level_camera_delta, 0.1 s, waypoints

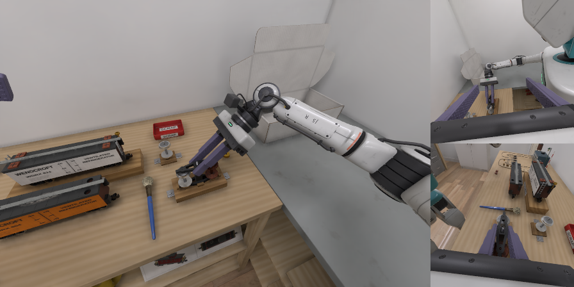R -53 360 307, -70 66 -28, -37 1 93, 27. L -174 67 87, 83 32 46, 46 7 -88, 128. Base. Camera 452, 0 67 75, 100 0 0

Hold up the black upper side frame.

R500501500501500500473 L500500500 B500500500
